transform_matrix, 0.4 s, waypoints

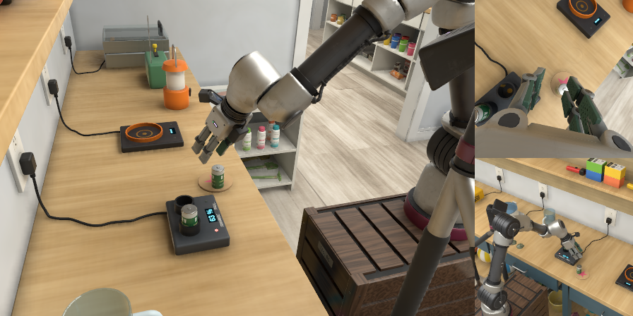R 460 482 144, 46 26 -85, 49 -87 0, 43. Camera -301 655 596, 81 -26 -52, -28 -96 4
matrix: 0.742 0.489 0.459 0.460 0.417 -0.872 0.256 0.482 0.525 0.002 -0.851 0.144; gripper: 0.043

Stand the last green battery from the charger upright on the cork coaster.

matrix: 0.637 0.662 0.394 0.320 0.563 -0.749 0.348 0.566 0.526 0.000 -0.851 0.134; gripper: 0.052
